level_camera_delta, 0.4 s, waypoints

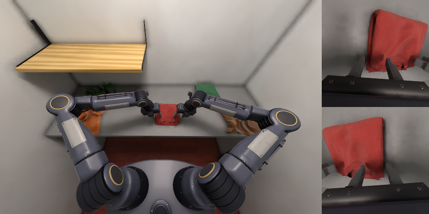R 125 614 406, -30 94 17, 95 31 0, 50. L -33 615 407, 31 94 17, 95 -31 0, 50. Base. Head 0 52. Camera 1469, 0 79 61, 100 0 0

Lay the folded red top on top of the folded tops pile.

R498529501500500500497 L500528501501500500496 B500500500 E501499
